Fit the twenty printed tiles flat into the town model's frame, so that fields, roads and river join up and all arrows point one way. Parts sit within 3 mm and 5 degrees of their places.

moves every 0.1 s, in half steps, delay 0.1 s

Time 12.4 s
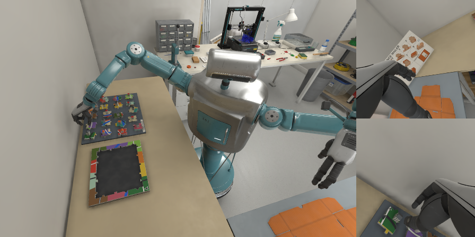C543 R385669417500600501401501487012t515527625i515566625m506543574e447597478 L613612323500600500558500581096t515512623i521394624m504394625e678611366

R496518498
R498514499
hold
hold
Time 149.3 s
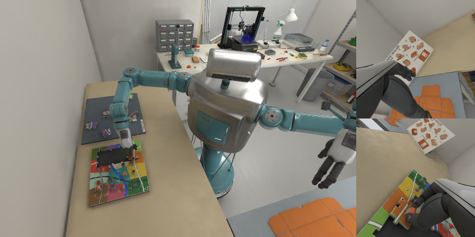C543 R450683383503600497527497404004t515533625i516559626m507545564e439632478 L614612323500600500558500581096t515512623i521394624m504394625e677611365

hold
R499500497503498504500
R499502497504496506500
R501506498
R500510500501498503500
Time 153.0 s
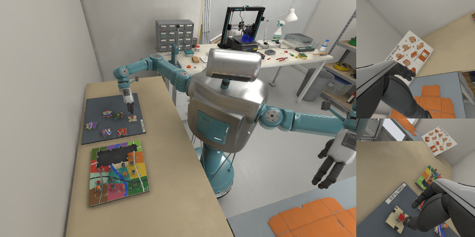C543 R438673453500600500535500406013t515527625i515566626m507543574e470632530 L613612323500600500558500581096t515512623i521394624m504394625e677611365

R500504500
R500526500
R500548500
R500550500
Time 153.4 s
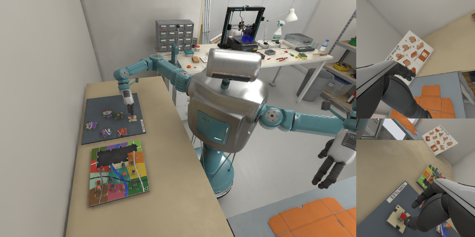C543 R438677453500600500535500406013t515527625i515566626m507543574e470632530 L613612323500600500558500581096t515512623i521394624m504394625e677611365

R500540500
R500530500
R500522500
hold
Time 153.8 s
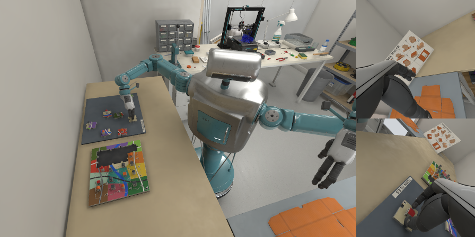C543 R438685453500600500535500406013t515527625i515566626m507543574e470632530 L613612323500600500558500581096t515512623i521394624m504394625e677611365

hold
R500500500
hold
Rt500504500i500495500
Rt500506500i501493500
Rt500506500i501492500
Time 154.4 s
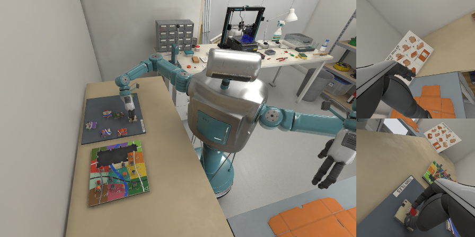C543 R438686453500600500535500406010t515529625i515564626m507543574e470632530 L613612323500600500558500581096t515512623i521394624m504394625e677611365

Rt500506500i501492500
Rt500502499i500495499
Rt501505498i501494497m500500499
R500496500t501508497i501492497m500500497
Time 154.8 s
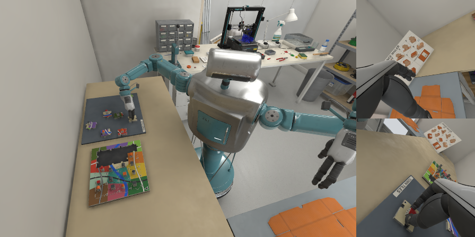C543 R438686453500600500535500406004t515532625i516558626m507543574e470632530 L613612323500600500558500581096t515512623i521394624m504394625e677611365

R500476500i501493498
R500454496m500500497
R499438479m500500497
R502432456e470500476
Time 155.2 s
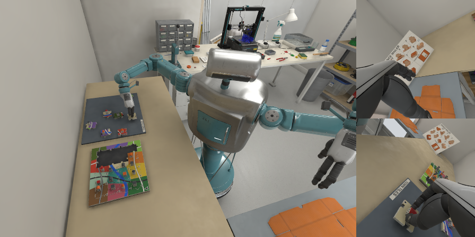C543 R438679452500600500535500406003t515533624i516558626m507544571e470632530 L613612323500600500558500581096t515512623i521394624m504394625e677611365

R501448422498502499500i501492497m500500497e450498457
R503472394498504499500e433496437
R503490380500504500500m500500497
R504498378500504500500
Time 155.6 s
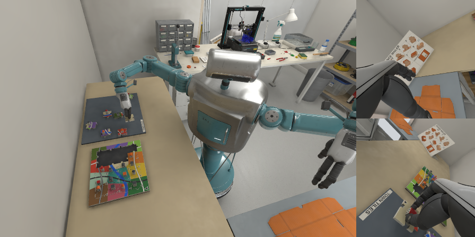C543 R438670434500600500533500406003t515533624i516558626m507544567e460631521 L613612323500600500558500581096t515512623i521394624m504394625e677611365

R504502378498504499500
R502502377498504499500m500501498
R502500377497504501500
R504502378497504501500
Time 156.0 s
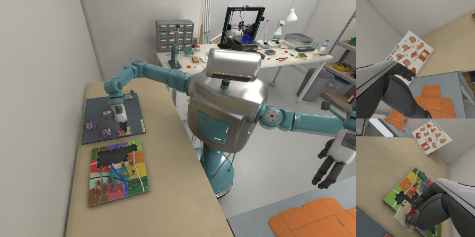C543 R439670408501600500531500405004t515533624i516558626m507544565e446629502 L613612323500600500558500581096t515512623i521394624m504394625e677611365

R504508383
R502520391499504502500e480496402
R501538420
R500550451
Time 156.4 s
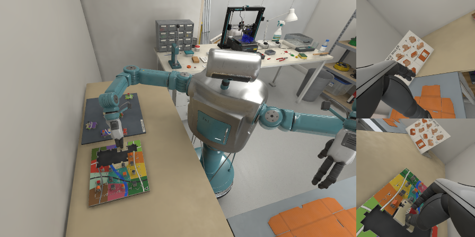C543 R440672384501600500528499404004t515533624i516558626m507545564e439629479 L613613323500600500558500581096t515512623i521394624m504394625e677611365

R498552481
R498542495
R497524501
R499510502
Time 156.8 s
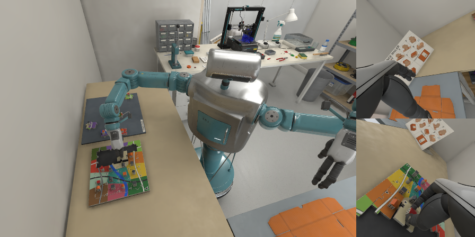C543 R440682380500600499528499404004t515533624i516558626m507545564e439632473 L613612323500600500558500581096t515512623i521394624m504394625e677611365

hold
R500500500
hold
R501500498499498497500
R501502498499494497500
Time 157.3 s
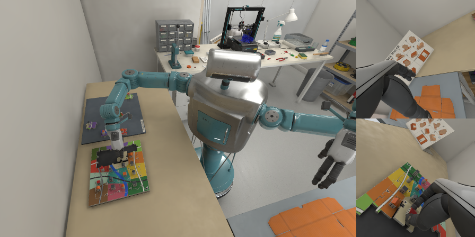C543 R439683380500600499528499404004t515533624i516558626m507545564e439632473 L613612323500600500558500581096t515512623i521394624m504394625e677611365

R501506498
R500510500
R500512500
R500512500500502500500
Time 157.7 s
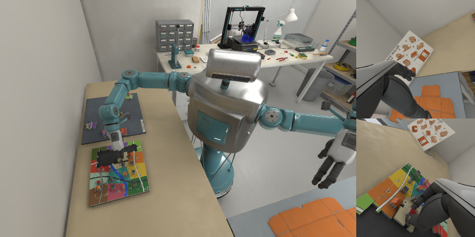C543 R440684379501600499531498405004t515533624i516558626m507545564e439633473 L613612323500600500558500581096t515512623i521394624m504394625e677611365

R500510500
R502510501500502500500
hold
R500502500
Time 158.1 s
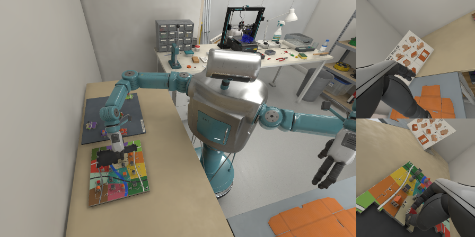C543 R440686380501600499529498404004t515533624i516558626m507545564e439634473 L613612323500600500558500581096t515512623i521394624m504394625e677611365

hold
hold
R500498500t500505499i501495499
R500498500500502500500t500501500i500499500
Rt500499500i500501500
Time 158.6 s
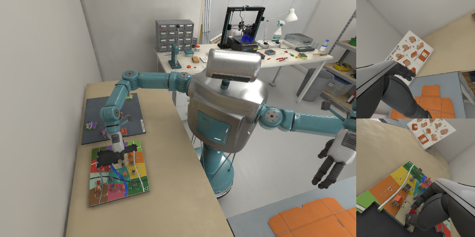C543 R440686380501600499529499404004t515532624i516558626m507545564e439634473 L613612323500600500558500581096t515512623i521394624m504394625e677611365

R500502500t500499500
Rt500498500i500502500
R500496500t500498500i499503500
R500472500t500495500i499507500m500500502
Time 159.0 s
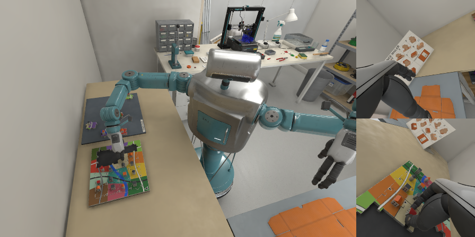C543 R440686380501600499528499404008t515530625i516561626m507545564e439634473 L613612323500600500558500581096t515512623i521394624m504394625e677611365

R498448504500498500500t500497500m500499505
R486432527t500499500m500500504
R472432555m500499506
R454452586m499499505e510482573
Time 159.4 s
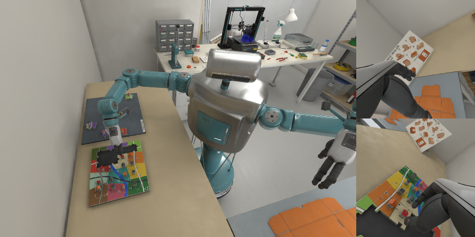C543 R438675383501600499529498404013t515527625i515567626m507544569e439631475 L613613323500600500558500581096t515512623i521394624m504394625e677611365

R441476607502498501500
R437494616i500499499m500500502
R437500618
R436502620
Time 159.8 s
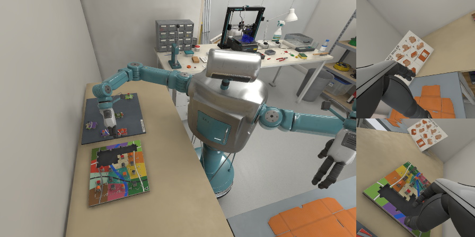C543 R426670406501600499530499405012t515527625i515566625m506543573e442629491 L613612323500600500558500581096t515512623i521394624m504394625e677612365

R437500618502498501500
R436500618
R436500618502498501500
R438500617
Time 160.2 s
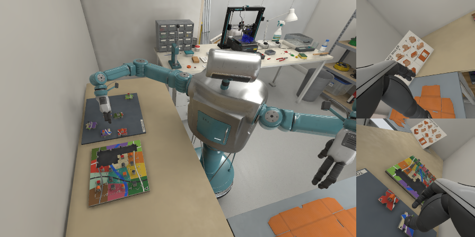C543 R412670432500600499531499405012t515527625i515566625m507543574e448630505 L613612323500600500558500581096t515512623i521394624m504394625e677612365

R440502613
R446506601502498501500
R455508585
R466512563
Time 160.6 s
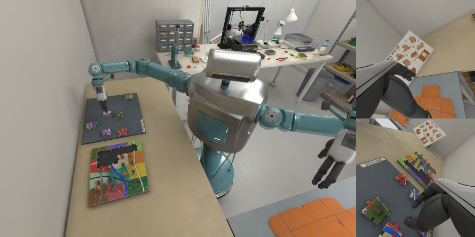C543 R400671455500600499532499405012t515527625i515566625m507543574e451630510 L613612323500600500558500581096t515512623i521394624m504394625e677612365

R476514542
R488510519
R495504504
hold
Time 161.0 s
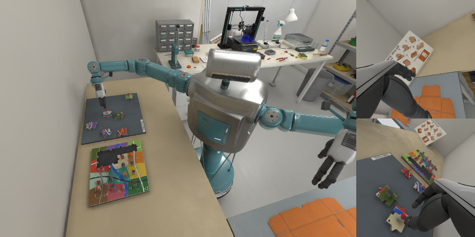C543 R396673463500600500532500405012t515527625i515566625m507543574e450630509 L613612323500600500558500581096t515512623i521394624m504394625e677611365

hold
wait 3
R501500498
hold
hold
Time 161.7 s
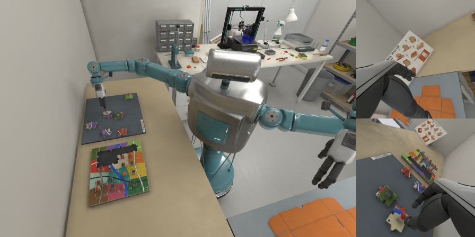C543 R396673462500600500532500405012t515527625i515566625m507543574e450630509 L613612323500600500558500581096t515512623i521394624m504394625e677611365

hold
R500518500
R500536500
R500548500
R500548500
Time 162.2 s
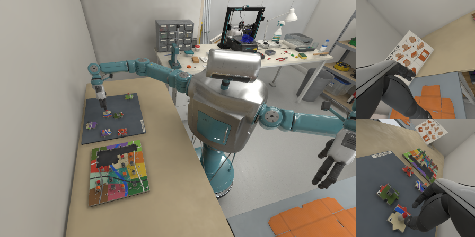C543 R396677462500600500532500405012t515527625i515566625m507543574e450630509 L613612323500600500558500581096t515512623i521394624m504394625e677611365

R500540500
R500526500
R500514500
hold
